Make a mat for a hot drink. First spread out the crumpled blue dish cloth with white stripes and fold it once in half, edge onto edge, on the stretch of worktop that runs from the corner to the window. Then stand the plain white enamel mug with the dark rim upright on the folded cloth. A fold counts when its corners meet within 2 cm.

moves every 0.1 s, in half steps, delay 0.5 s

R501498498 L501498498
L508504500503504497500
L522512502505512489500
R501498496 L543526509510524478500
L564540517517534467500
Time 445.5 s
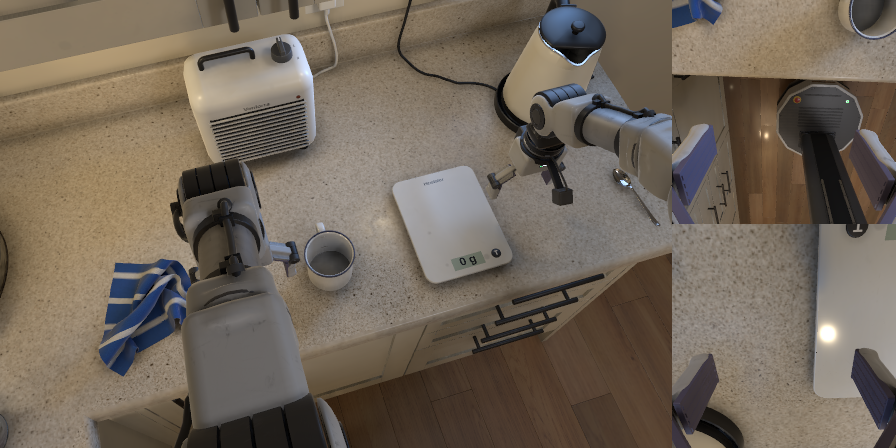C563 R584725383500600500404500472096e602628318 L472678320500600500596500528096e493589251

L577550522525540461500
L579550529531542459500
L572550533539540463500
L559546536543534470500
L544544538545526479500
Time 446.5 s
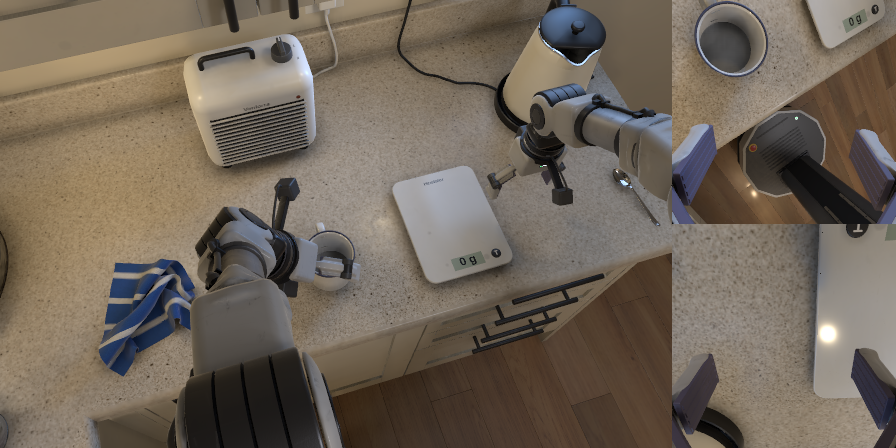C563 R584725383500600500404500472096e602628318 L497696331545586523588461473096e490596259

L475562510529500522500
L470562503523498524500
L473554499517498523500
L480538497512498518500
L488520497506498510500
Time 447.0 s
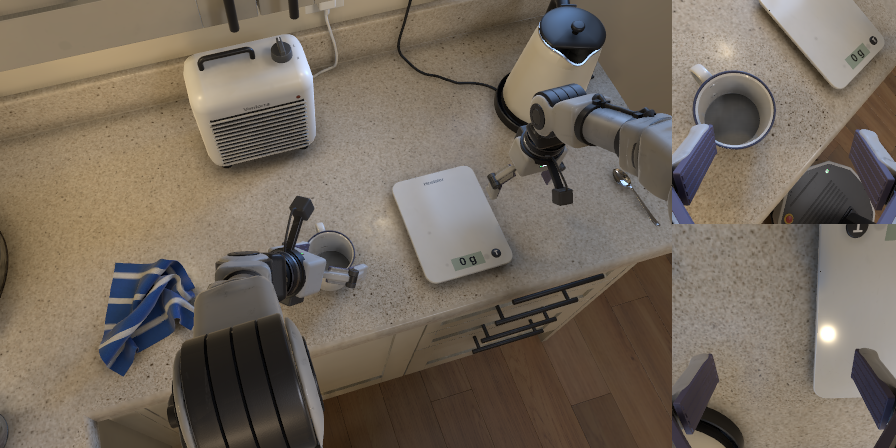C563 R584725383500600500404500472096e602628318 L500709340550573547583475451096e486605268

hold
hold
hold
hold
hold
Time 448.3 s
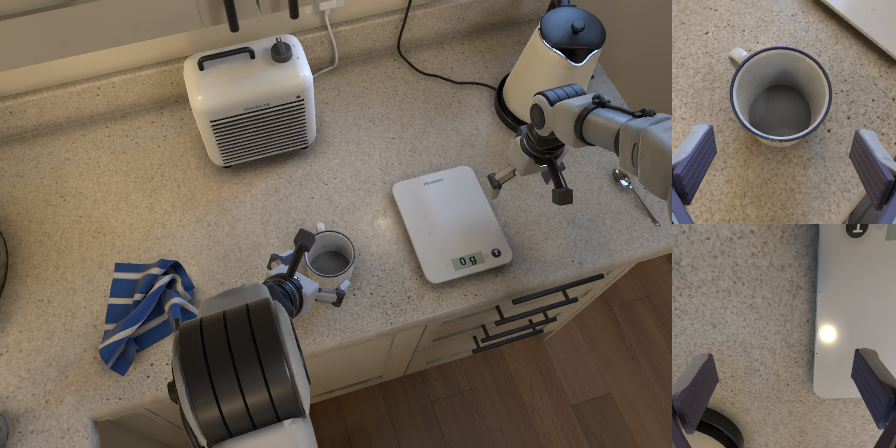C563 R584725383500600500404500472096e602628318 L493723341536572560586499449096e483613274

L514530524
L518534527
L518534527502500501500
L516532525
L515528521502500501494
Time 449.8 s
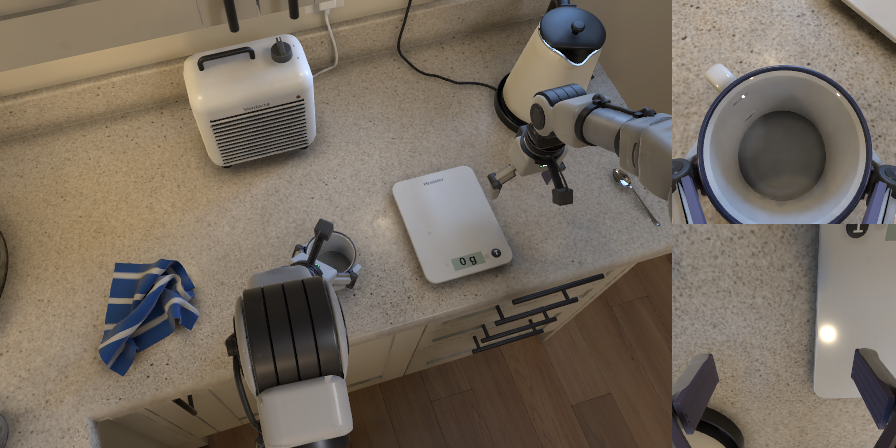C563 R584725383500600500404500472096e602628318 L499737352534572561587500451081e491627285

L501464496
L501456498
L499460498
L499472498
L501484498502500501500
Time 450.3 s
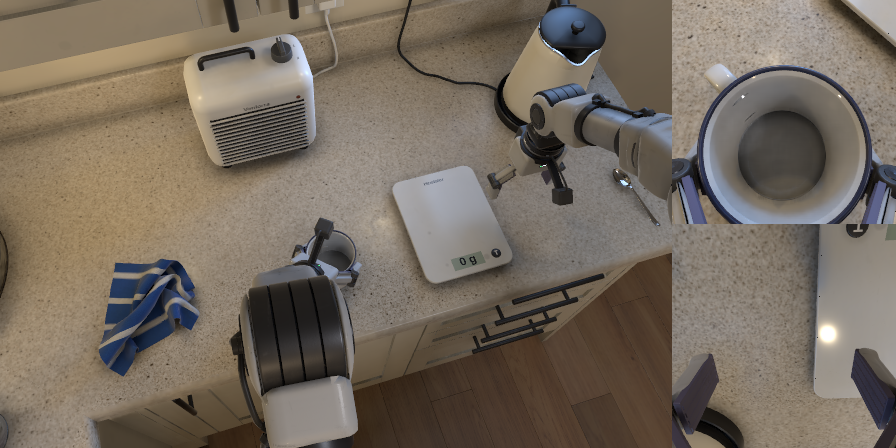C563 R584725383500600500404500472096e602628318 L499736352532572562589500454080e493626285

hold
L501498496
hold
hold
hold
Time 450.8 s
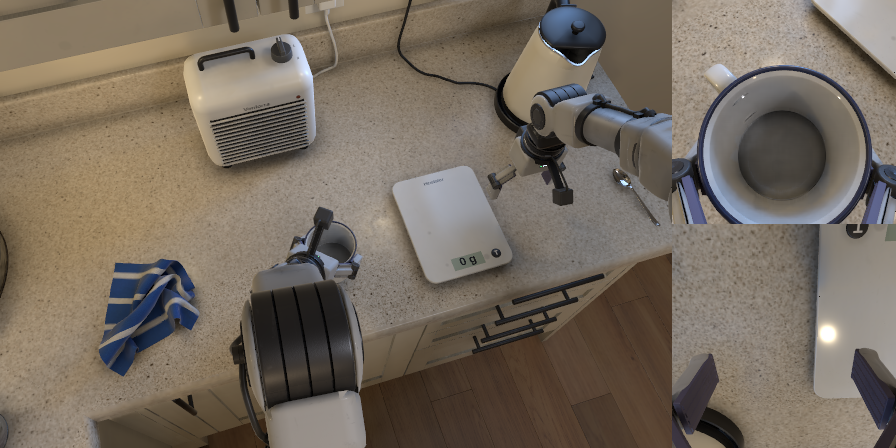C563 R584725383500600500404500472096e602628318 L499727352531572562589500455080e494619281

L505498512
L512498532
L522498557500498500500
L531498580
L536498594
L538496601
L538494601
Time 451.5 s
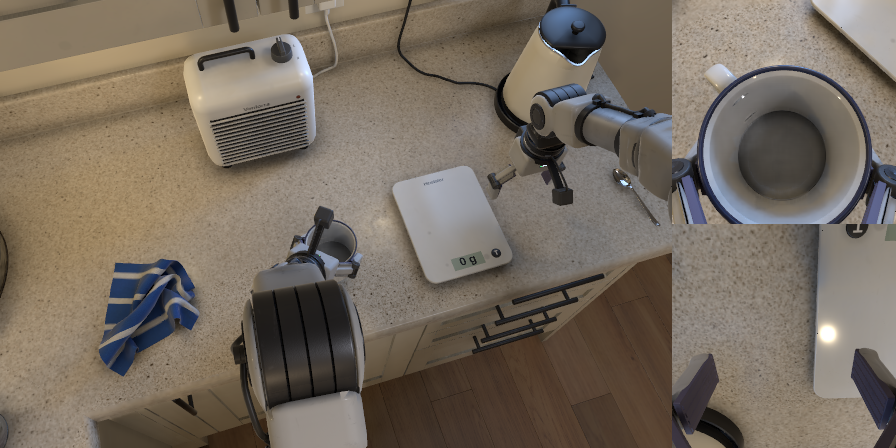C563 R584725383500600500404500472096e602628318 L500727353531572562589500455080e495619281

L538494601
L537498596
L532504591
L524514568504496499500
L516526541
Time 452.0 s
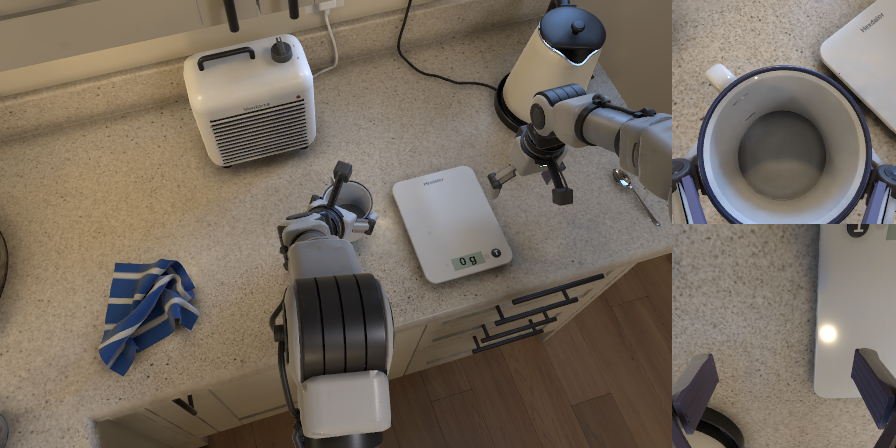C563 R584725383500600500404500472096e602628318 L508727375531573561589500455080e502630288

L506530516
L500530500
L498522493500500500500
L500512494
L500504494
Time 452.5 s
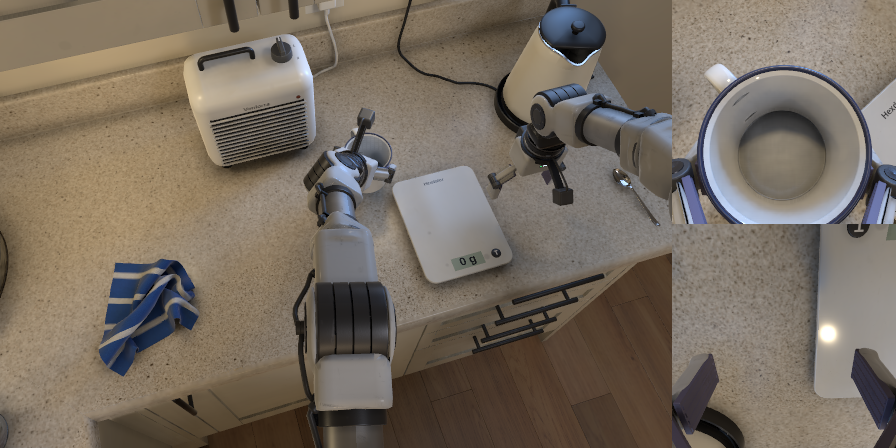C563 R584725383500600500404500472096e602627318 L517729400530573562590500456080e505654295

L500500492
hold
hold
hold
hold
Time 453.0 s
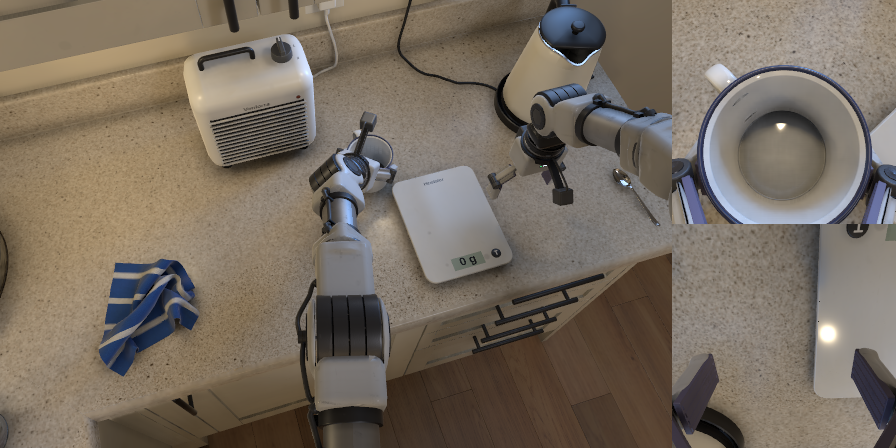C563 R584725383500600500404500472096e602627318 L518736403530572562590500457080e505666296

hold
L497496489
L497494487
hold
L500496492
hold
L500498494500500500506
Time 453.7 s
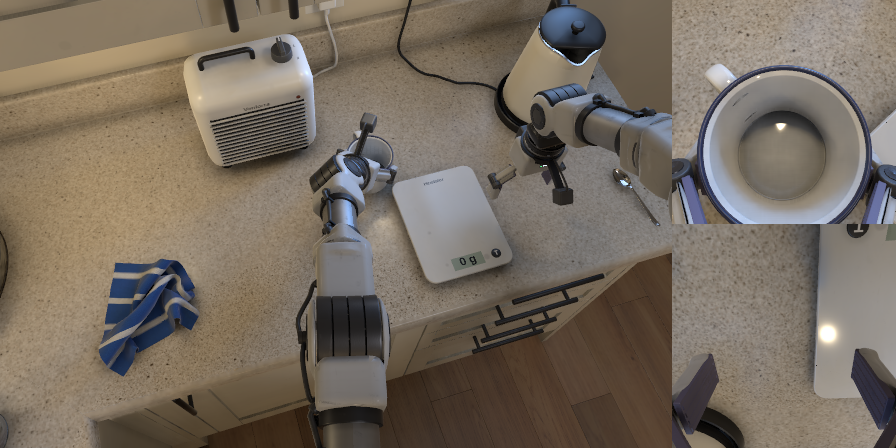C563 R584725383500600500404500472096e602627318 L518737403530572562590500457080e505666296

hold
L500496492502498501510
L500496492502498501506
L500496492500498500506
L498498493500496500500
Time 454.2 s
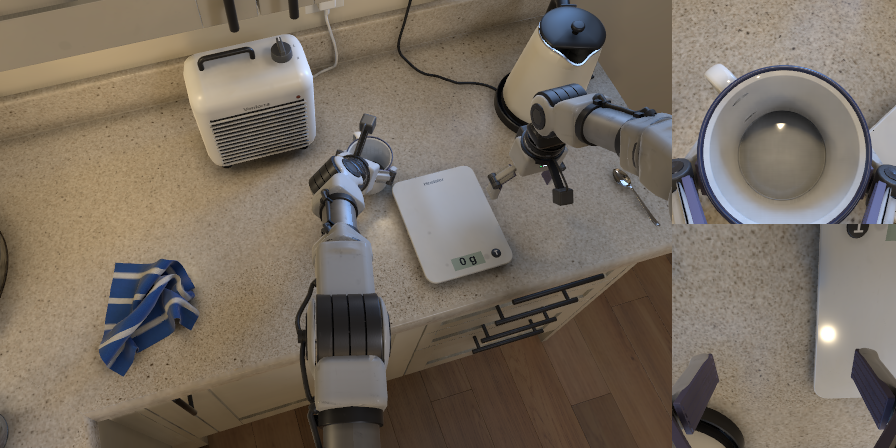C563 R584725383500600500404500472096e602627318 L517736402530572562590500457080e505664296

L498498493500496500500
L498496491501496498500
L497492487501496498500
L493480478
L488466466500498500500
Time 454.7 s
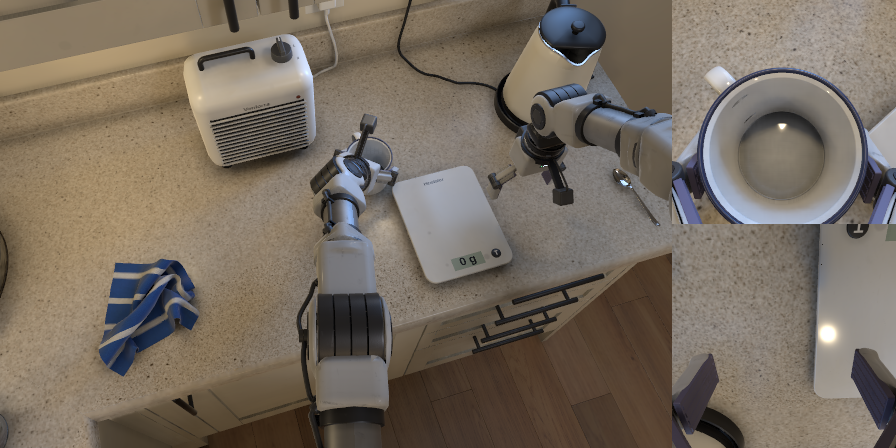C563 R584725383500600500404500472096e602627318 L517736402529572563591500458087e505664296

L481454454
L475448446498498499500
L456456439492496498500
L430470436485492496500
L406488432477488494500
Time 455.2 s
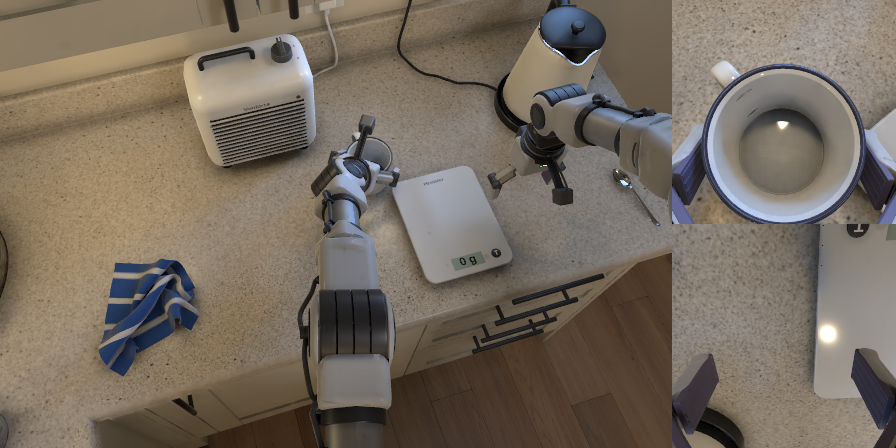C563 R584725383500600500404500472096e602627318 L517735401527572564592500461096e506659295

L386502429470484494500
L377510423466480495500
L377512416464476495500
L380512411464474497500
L384514406463474501500
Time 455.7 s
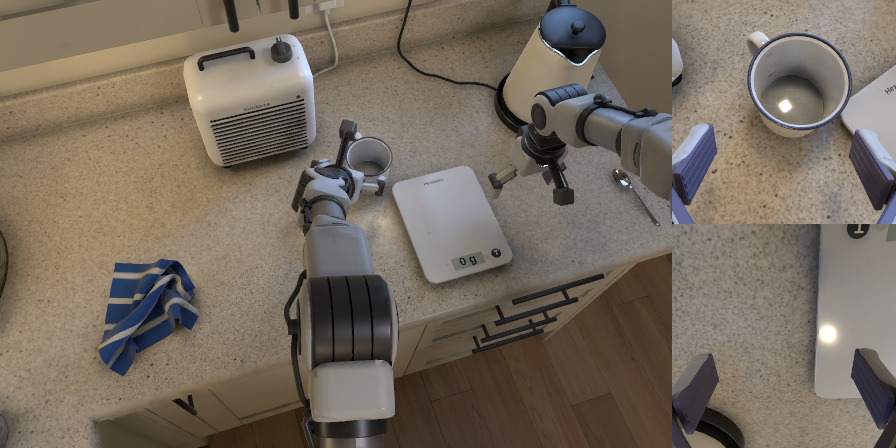C563 R584725383500600500404500472096e602628318 L507724388526574562594497465096e502637290

L386512404464472503500
L389512401464472505483
L392512400465470507500
L393510396466468510460
L397508395468468510471
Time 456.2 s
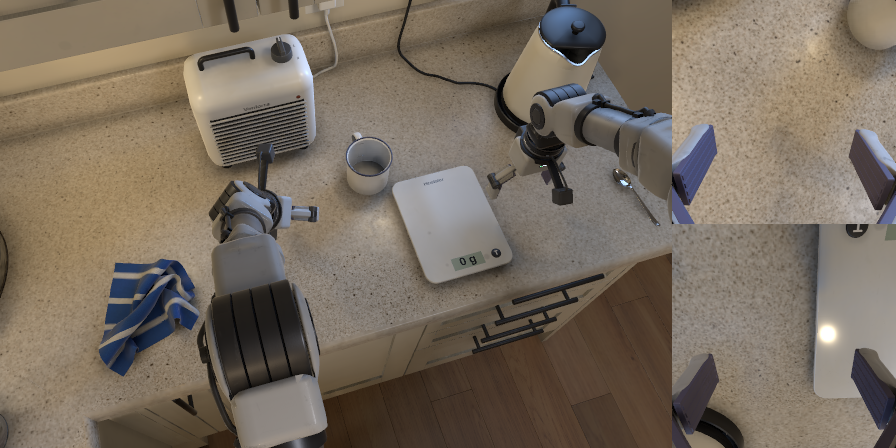C563 R584725383500600500404500472096e602628318 L476726368520588543598484486096e483630284

L404506399470470513500
L421506415474476512500
L443504440481482510500
L468502465488490507500
L488498484493496504500
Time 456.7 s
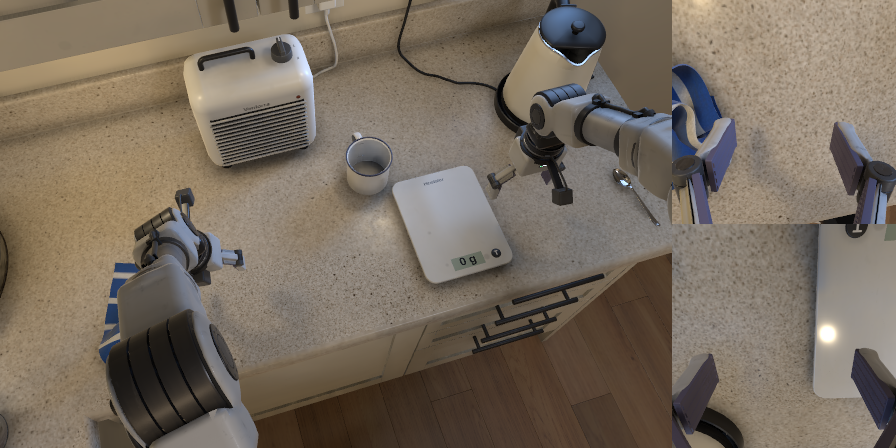C563 R583725383500600500404500472096e602628318 L447729343510598519598487516061e465626274

hold
L501498498
hold
hold
hold
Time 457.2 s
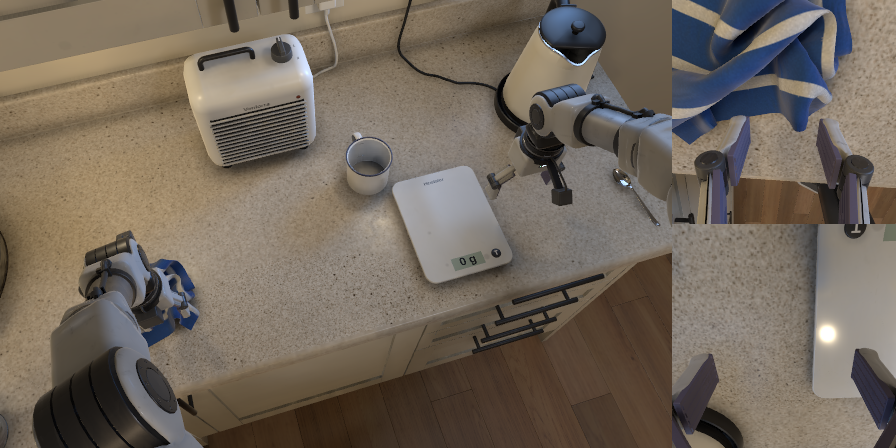C563 R583725382500600500404500472096e602628318 L429731324501600502593498536052e454626267

L504498501
L503498503
hold
L502498499
hold
hold
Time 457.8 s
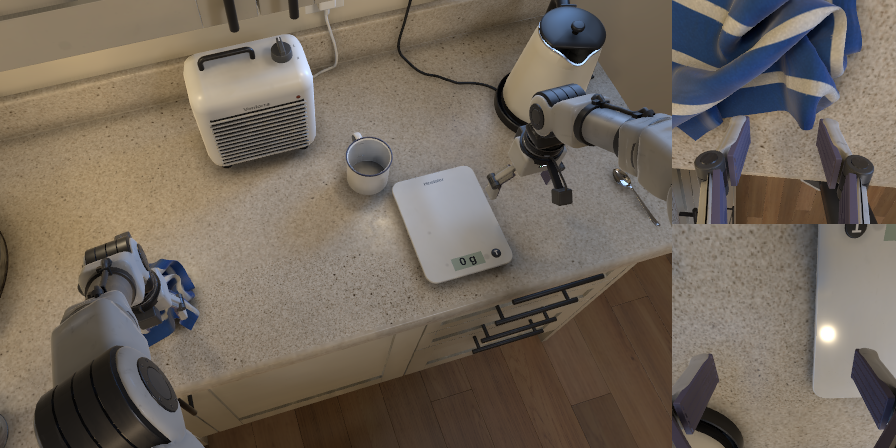C563 R583725383500600500404500472096e602628318 L428731324500600500593500536052e454627267

L503504497
L502512499
L502526499
L504538499
L505544497
L502540499
L506528500
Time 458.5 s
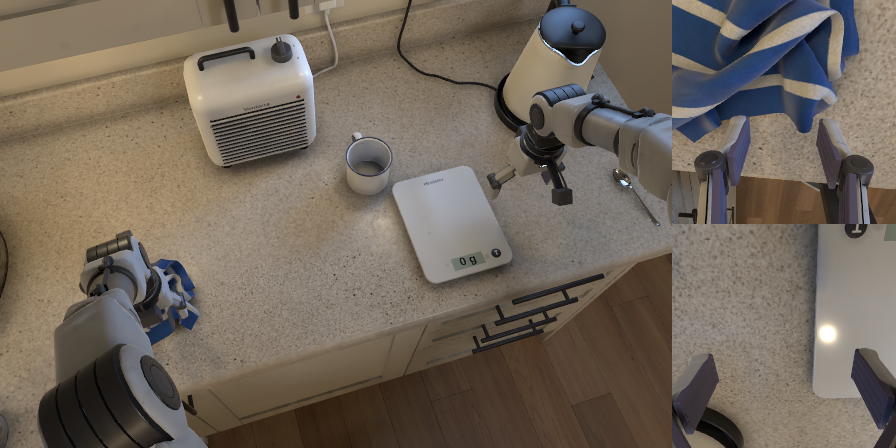C563 R583725383500600500404500472096e602628318 L429731325500600500593500536052e455627268

L512516503502498501500
L529508509502496501500
L547504516500496500500
L564504525500494500500
L572504531500492500500
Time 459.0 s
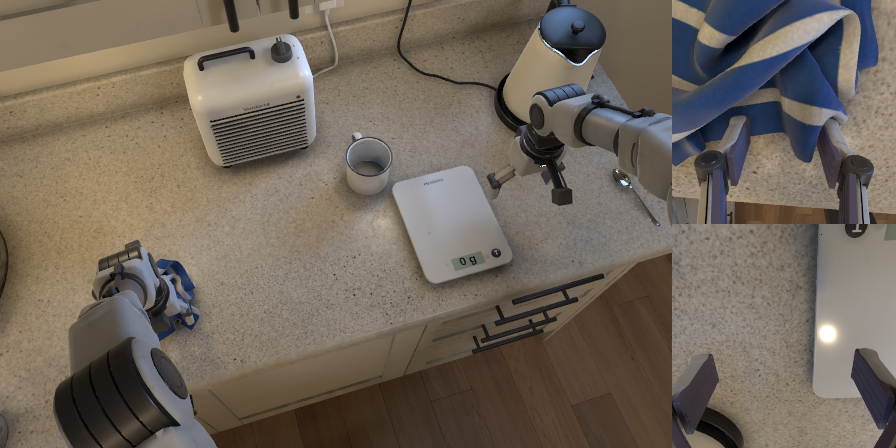C563 R583725383500600500404500472096e602628318 L429742325500600500593500536052e454634271

L576504534500492500500
L576504532501494498500
L578502533501494498500
L578502533501492498500
L578504533501492498500
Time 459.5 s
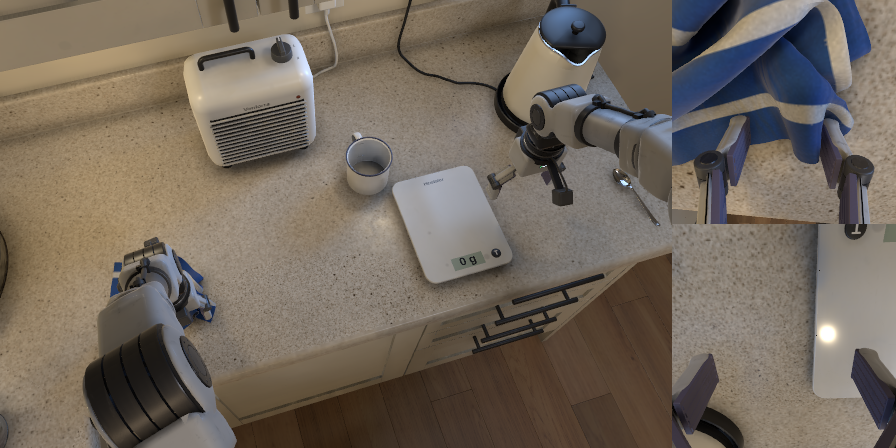C563 R583725382500600500404500472096e602628318 L438744329500600500592500539052e460634276

L578504533501494498500
L578502533501494498500
L576502532501492498500
R497498495498504501500 L576502534501492498500
R490496491494512500500 L576504532501494498500
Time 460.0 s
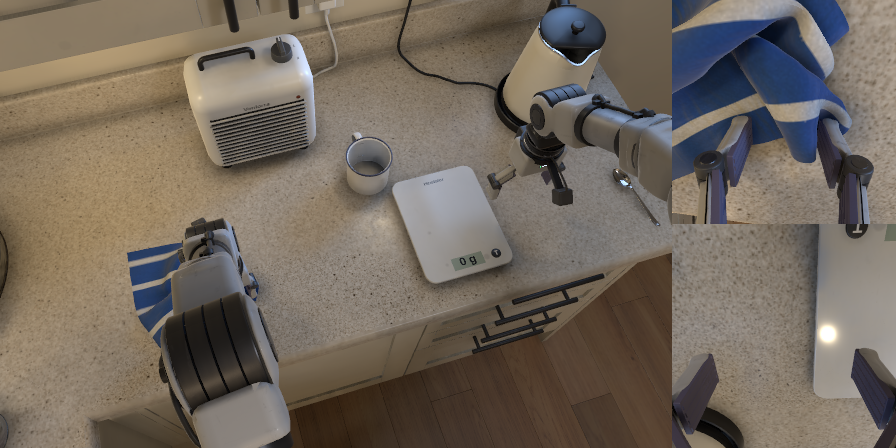C563 R583725383500600500404500472096e602628318 L455744337499600500590501544051e476634284

R481492487489524501500 L578504533502494499500
R472488480483534502500 L578502533501492498500
R467488477479542503500 L574500532501492498500
R463488474477546502500 L571498531501494498500
R461486473474548504500 L560484524501494498500
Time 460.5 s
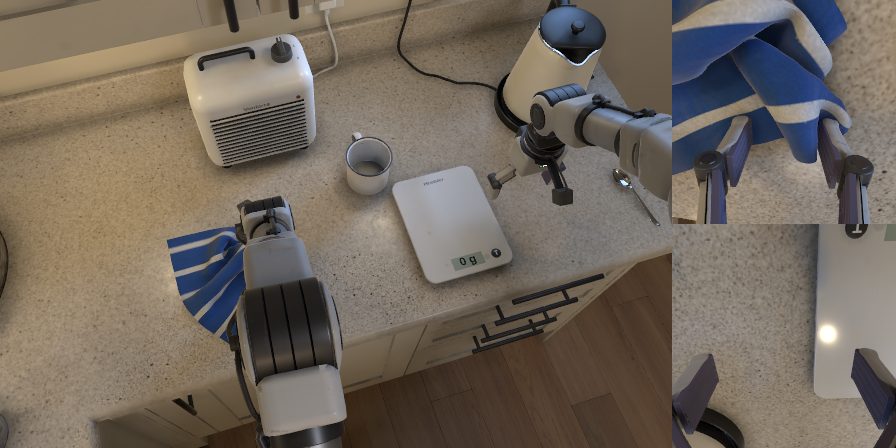C563 R583725382500600499404499473096e602628318 L477744348499600499586501551051e491637289

R462484472474548504497 L544464515
R460486471476548504500 L521446506502500501500
R456488472478548507486 L507434498502504501496
R444494475479548511500 L494442484504512499500
R436502477482548514487 L484460473509524498492
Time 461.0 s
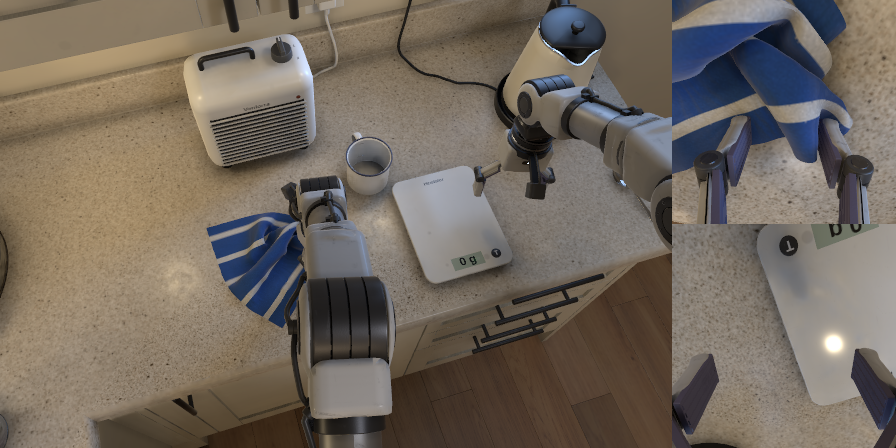C563 R576723378496599484400497505096e599632319 L497744357500600500583501556051e505643292

R426510481485548519500 L474480464513536499500
R420512483488548522488 L468492455515546500496
R416514482490548522500 L467498450514552502500
R416514482490550522488 L468500448516552502497
R416514482490550524500 L468502448516552500500
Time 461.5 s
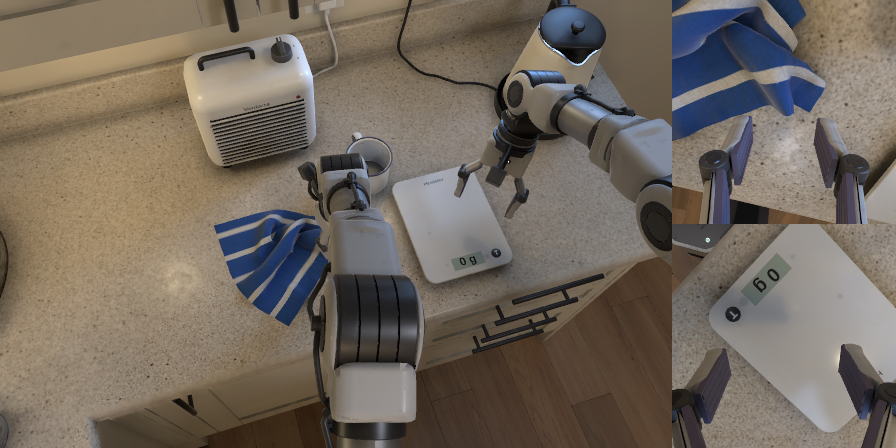C563 R564720372480593468413498549081e597636320 L502731358499600501584500554048e510635290

R417514485490548524488 L468502448516552500496
R417514485490548522500 L467502450516554502500
R417514485490550522490 L468502448516554502496
R421514486490548522500 L469500451514552502500
R427514485491546520500 L473500454514548502500
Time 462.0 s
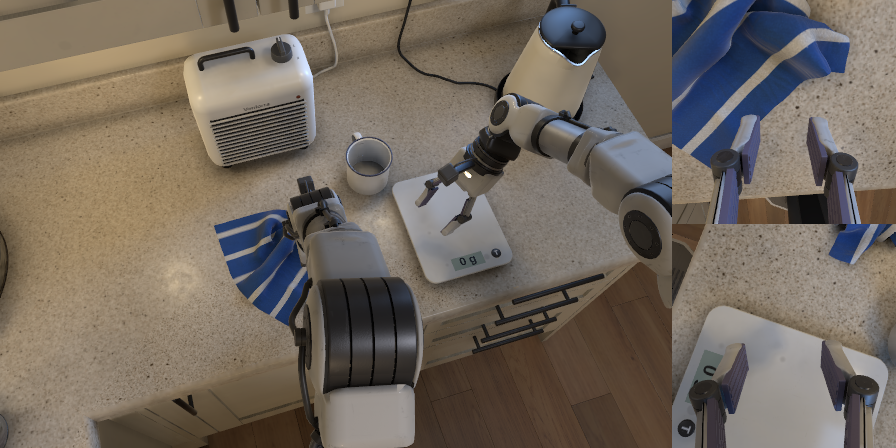C563 R543723367451583473444493582049e593636318 L495729347503599515599495515036e506620283

R443512489494536517500 L479500461512540501500
R463506492497526512500 L487502472508528500500
R483502495498514506500 L496502484504516501500
hold
L505498497
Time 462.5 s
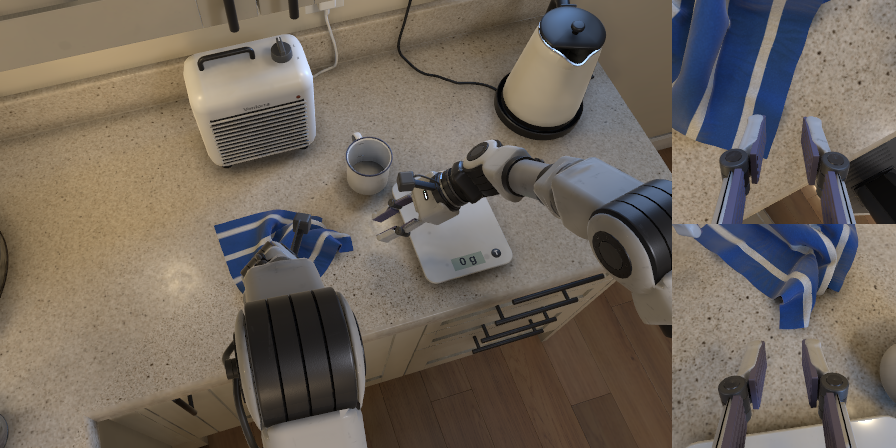C563 R520727364428568492486496599028e583637314 L486729334512596526595497468028e493612276

hold
hold
hold
hold
R503498495
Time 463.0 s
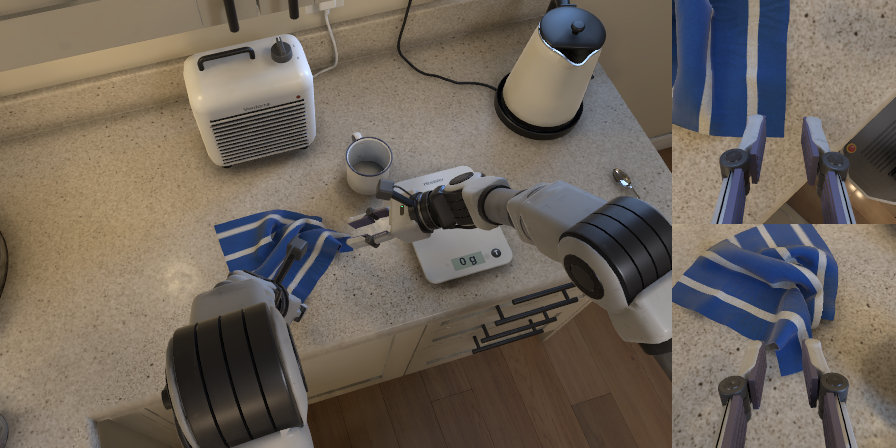C563 R511729362422562505506500600028e576638310 L482730329518594529585500448028e483611273

hold
R503496497
hold
hold
R501508498500496500500 L501506496
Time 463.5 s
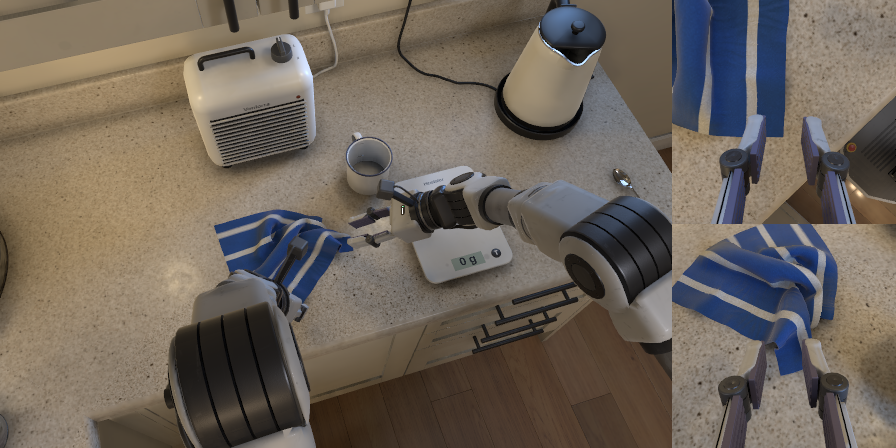C563 R511729362422562505506500600028e576638310 L482730328518594529585500448028e484611273

R499518498500492500500 L501516498500502500500
R494530498499486502500 L499530498500504500500
R490540497499480502500 L496538499
R490544497500478500500 L496542499502502501500
R492540498500480500497 L499538498502504501500
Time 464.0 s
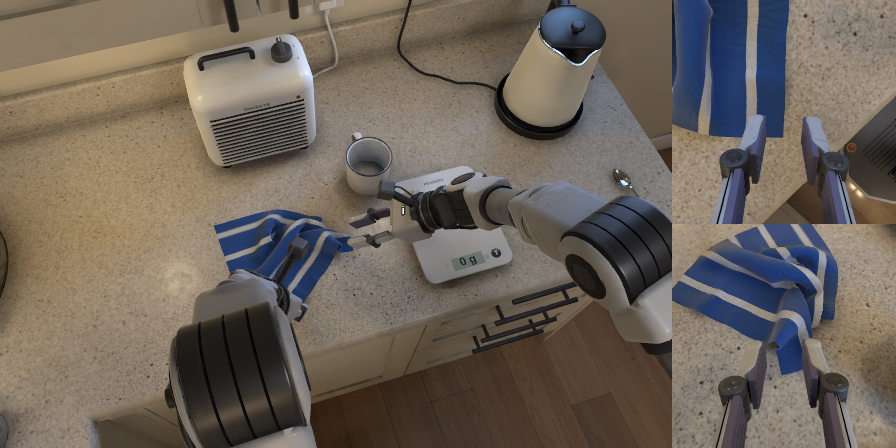C563 R511729362422562505506500600028e576637310 L482730329518594529585500448028e484611273

R497530497500488500500 L501528496
R501518496500494500489 L501518496500500500489
R501508496 L501508496
R503504497502498501492 L503504495500498500483
R501504496500496500500 L503504497500496500500
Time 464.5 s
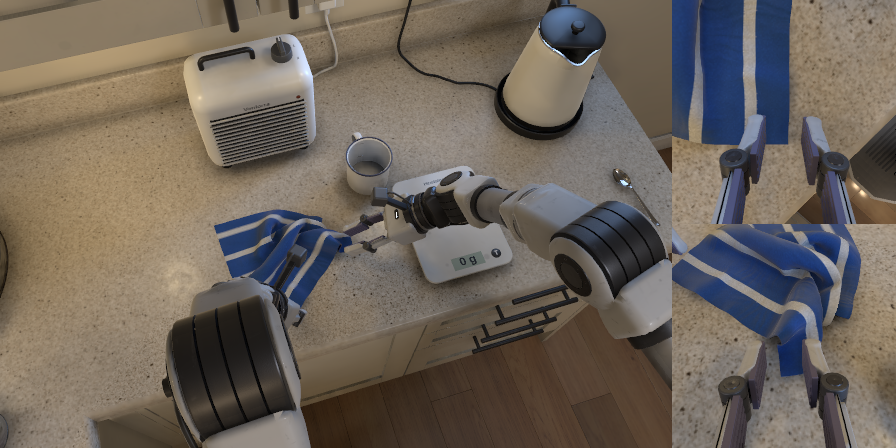C563 R509738362422562493492500600028e577649315 L481738329519594529584500446028e481617276

R501502498500496500495 L502502499500496500495
R501502498500496500500 L502502499500496500500
R501502496498496499500 L503502497500496500500
R501502496498496499500 L503502497500496500500
L503500497498496499500
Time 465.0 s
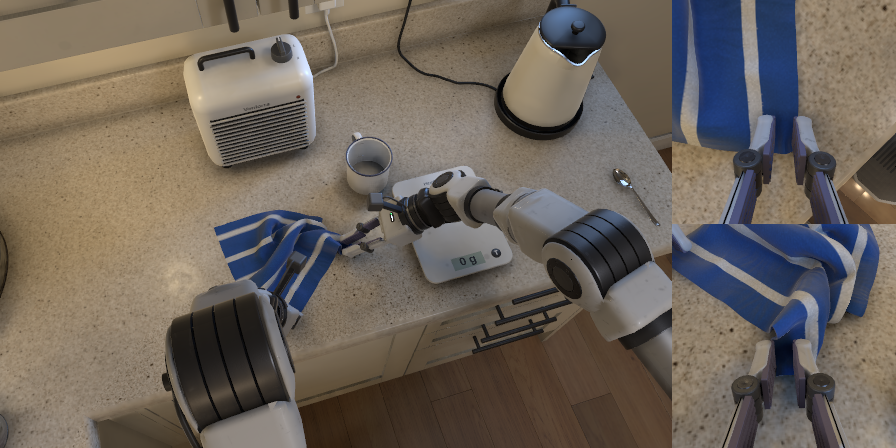C563 R508742362422562488485500599008e578656316 L480742328519594529584500445008e480621278

R501500496500498500500
R501500496500498500500 L502500499500498500500
hold
hold
R501492496500502500500 L500492500500504500500
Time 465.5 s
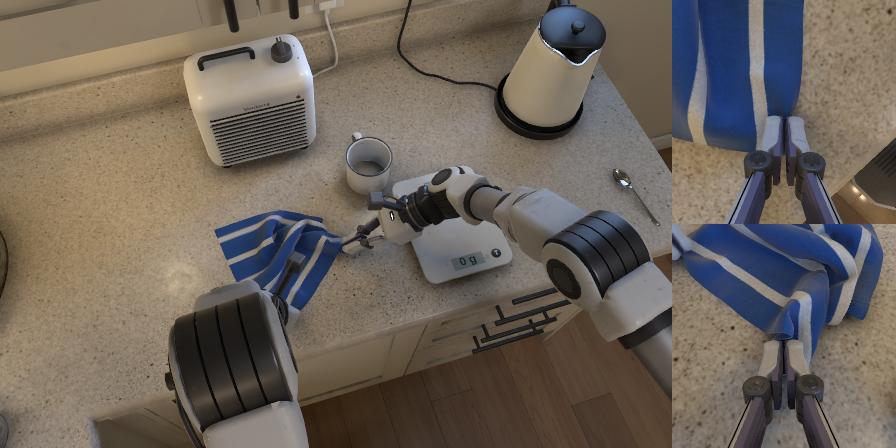C563 R508743362423561485481500598002e578658317 L480742329518594530586500448002e480621278

R503480495500504500500 L495480503502510499500
R503460495500506500500 L485460509505518497500
R506440493500508500500 L476440512505524497500
R506420491500508500500 L469422517505528495500
R508408494500506500500 L463410522506530493500
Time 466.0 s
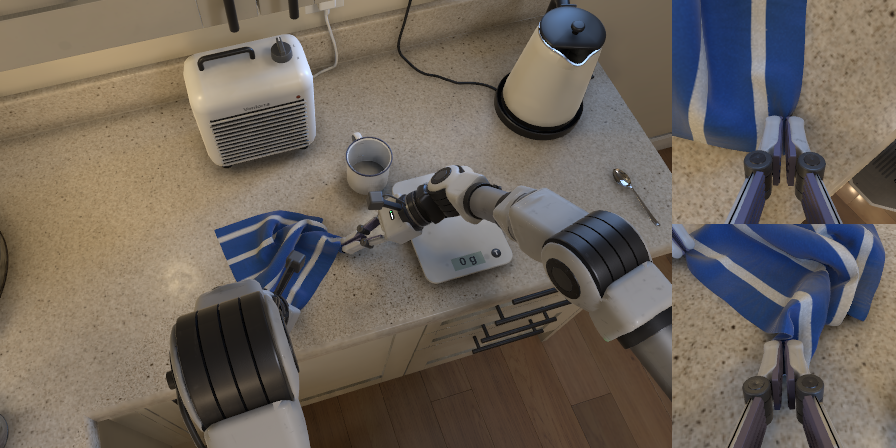C563 R508742362423561484480500598002e579658317 L480742329517594530586500450002e481621278

R509400496 L458402526506532493500
R509398496499502502500 L456398528506530493500
R507392496 L458394526506528493500
R508392494 L465392522506526493500
R508390494499500502500 L472390520506522493500
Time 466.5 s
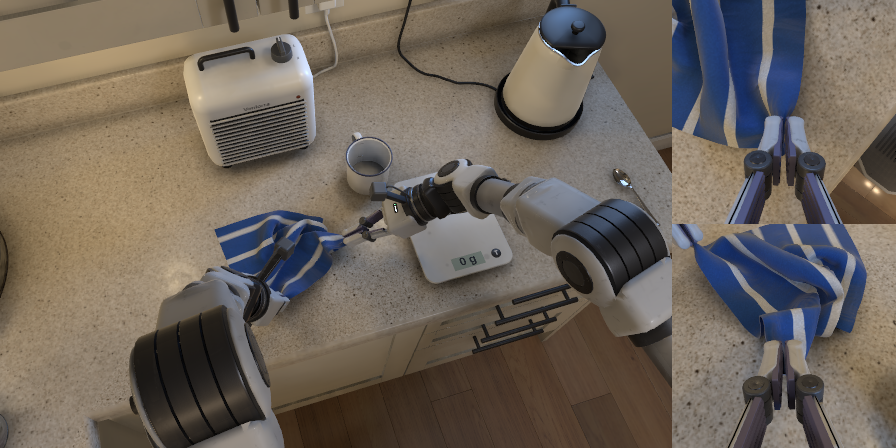C563 R509731362422561489486500599002e578645314 L475731332525592529576500435002e474615272

R507388498499502502500 L477388519505518495500
R504396507499504502500 L479396524506512493500
R499412520499510504500 L481410534509504490500
R490440545500522508500 L477442558512492485500
R482466568501532511500 L473470580518480480500
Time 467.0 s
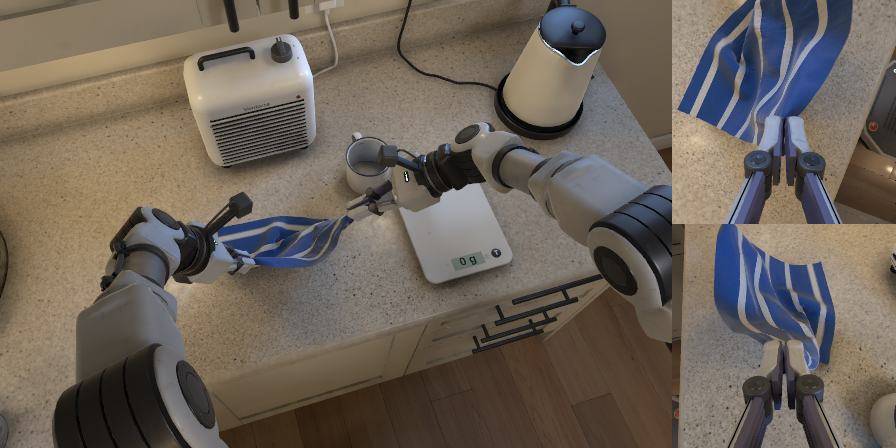C563 R510704361421561491488500599002e579625306 L463703339538589525556499417002e465610263

R476488585503540513500 L472490594521470474500
R474498590503546513500 L470498600524464473500
R477500587503546513500 L472500598525464474500
R481500580505544514500 L477498589523466475500
R486500561504534509500 L482498568520472480500
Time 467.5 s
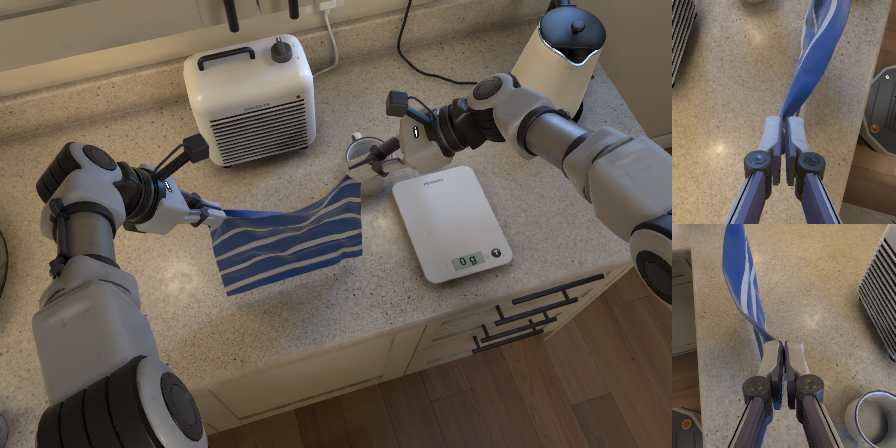C563 R510679366419559498497500600002e582615300 L456679347546584528551501414002e463612263

R492500539502522507500 L490498545514480487500
R499500518503512505500 L498498522
R503500503
L507498498502498499500
L507498496
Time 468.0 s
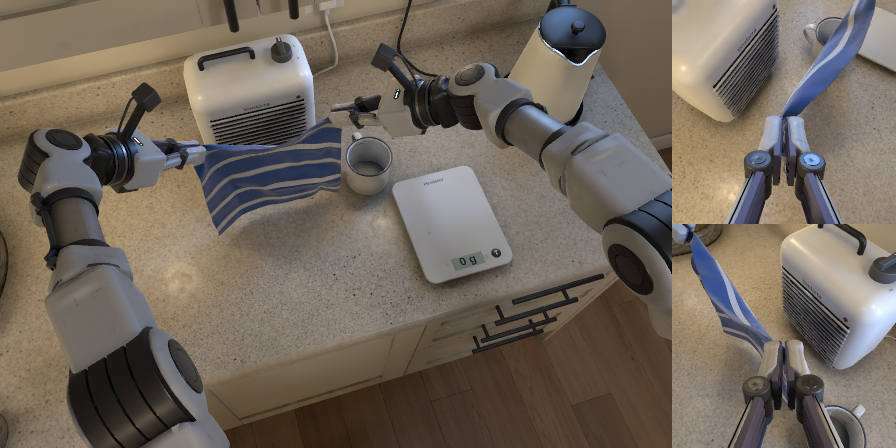C563 R503678387418551526530500595002e580623305 L448678370551567553571501430002e459631273

hold
hold
hold
hold
hold
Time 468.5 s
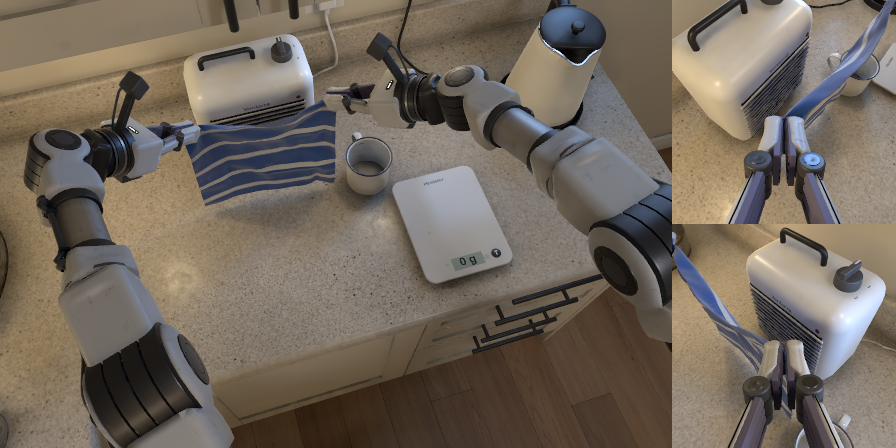C563 R501678395420547538543500590002e579626306 L445678379550559564579500439002e458636275

R505498495 L508498494
hold
hold
R505500497
hold
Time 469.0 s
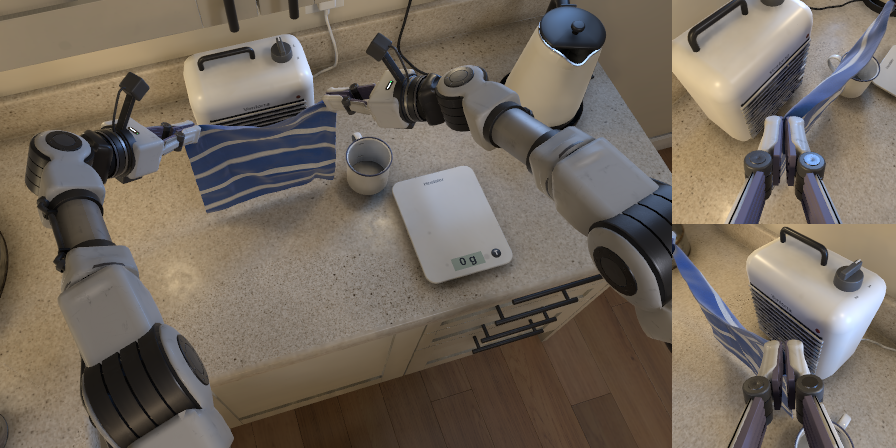C563 R501678395420547538543500590002e579626306 L445678379550558564579500439002e458636275

hold
hold
hold
hold
hold
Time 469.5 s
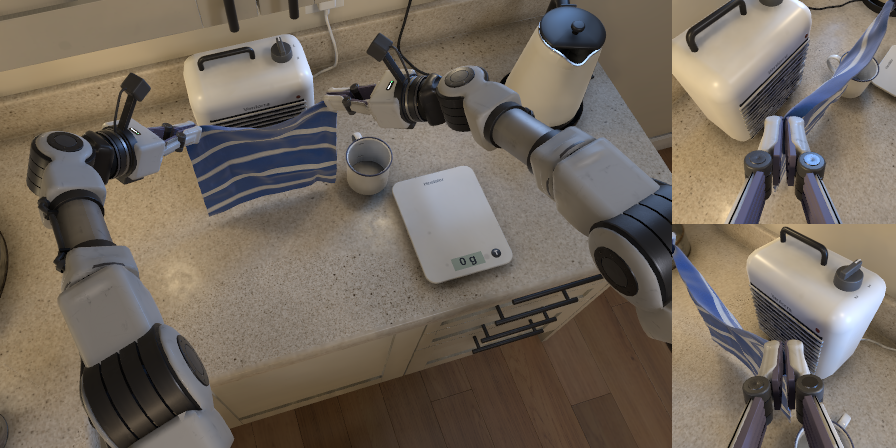C563 R501678395420547538543500590002e579626306 L446678379550558564579500439002e458635275

hold
hold
hold
hold
hold
